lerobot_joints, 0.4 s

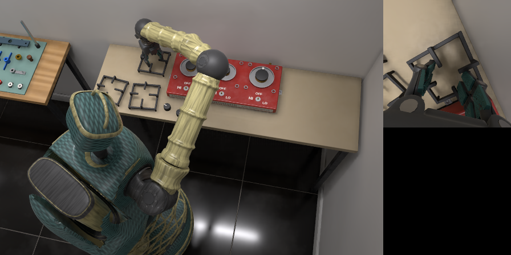R joints 120 -5 66 94 -58 -64 15, 591 298 878, 0 0 -100, 94 -34 0, 60. Torso joints 507. Base. Camera -60 -636 2482, 27 31 -91, 63 -77 -8
{"j1.pos": 120.2, "j2.pos": -5.5, "j3.pos": 65.6, "j4.pos": 93.7, "j5.pos": -58.3, "j6.pos": -64.3, "j7.pos": 14.9, "grip.pos": 54, "t1.pos": 506.7, "forward.pos": 0.0, "left.pos": 0.0, "turn_left.pos": 0.0}

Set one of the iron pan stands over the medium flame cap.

{"j1.pos": 122.7, "j2.pos": -1.7, "j3.pos": 68.2, "j4.pos": 94.3, "j5.pos": -56.5, "j6.pos": -68.4, "j7.pos": 12.7, "grip.pos": 45, "t1.pos": 506.5, "forward.pos": 0.0, "left.pos": 0.0, "turn_left.pos": 0.0}
